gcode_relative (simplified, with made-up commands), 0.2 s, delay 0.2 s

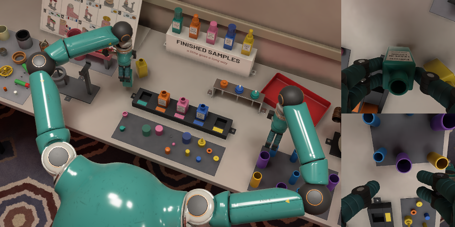R 456 -383 179, -1 1 -100, -100 6 1, 47, tips 0 -33 145, 12 31 147, -12 31 147. L 583 217 109, 1 0 -100, 97 23 1, 33, tips 0 26 145, 12 -24 146, -12 -24 146. Base. Camera -411 -304 1520, 52 18 -84, 35 -94 2

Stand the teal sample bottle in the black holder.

T1 G91 G1 X0.0 Y0.0 Z0.0 A0.0 B0.0 C0.0 S47.6
T2 G91 G1 X-6.6 Y-26.5 Z0.2 A0.1 B0.2 C22.4 S17.8
